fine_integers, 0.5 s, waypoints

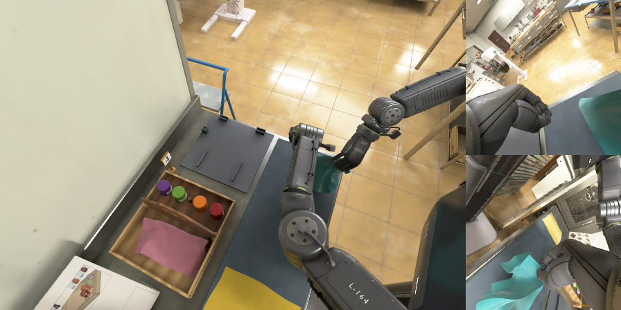R 304 -257 168, 31 2 -95, -10 100 -1, 0, tips 14 39 101, 17 50 105, 3 46 104, -11 43 102, -23 45 92. L 449 -289 133, 0 0 -100, -34 94 0, 0, tips 12 -37 103, 18 -45 105, 3 -41 104, -11 -42 102, -23 -44 92. Base. Camera 391 239 857, 29 -44 -85, -86 -51 -3
30408,-25735,16779,-1417,28201,128,0,1447,3946,10092,1675,5022,10539,313,4565,10425,-1055,4344,10221,-2317,4471,9191,44940,-28930,13309,-5502,30923,3,0,1249,-3711,10319,1849,-4459,10540,316,-4133,10431,-1071,-4197,10235,-2295,-4362,9189,0,0,0

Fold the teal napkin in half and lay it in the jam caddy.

30399,-25693,18574,-1414,28203,131,0,1420,4693,9766,1697,3976,10207,333,4390,10348,-1056,4396,10221,-2299,4519,9191,44922,-28916,15182,-5506,30926,2,29,1242,-3927,10230,1812,-4246,10461,325,-4094,10401,-1072,-4247,10241,-2289,-4372,9189,6,-10,-1
